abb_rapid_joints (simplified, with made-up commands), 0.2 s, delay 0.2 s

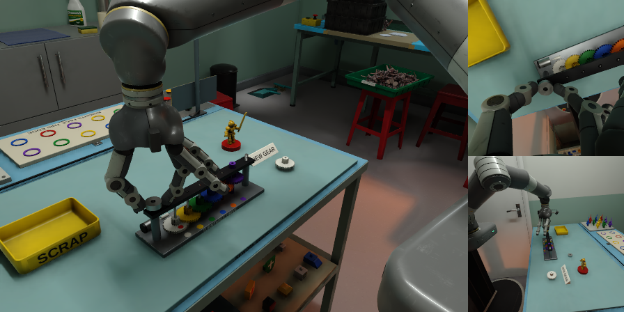R joints 25 62 78 105 -90 86 153, 530 247 115, 0 0 -100, -25 -97 0, 26, tips 0 -26 176, 30 124 157, 0 23 179, -30 119 162. Torso joints 733. Base. Camera 34 471 493, 68 -55 -49, -62 -79 3
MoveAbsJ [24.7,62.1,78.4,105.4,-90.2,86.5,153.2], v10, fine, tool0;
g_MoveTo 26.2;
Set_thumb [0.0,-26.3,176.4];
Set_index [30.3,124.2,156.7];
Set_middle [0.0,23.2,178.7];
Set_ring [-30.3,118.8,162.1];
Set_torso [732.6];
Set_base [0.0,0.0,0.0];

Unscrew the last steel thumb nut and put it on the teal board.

MoveAbsJ [24.8,62.2,78.4,105.5,-90.3,86.5,156.7], v10, fine, tool0;
g_MoveTo 9.0;
Set_thumb [0.0,-19.1,173.5];
Set_index [30.3,117.9,162.4];
Set_middle [0.0,12.5,174.5];
Set_ring [-30.3,113.0,166.1];
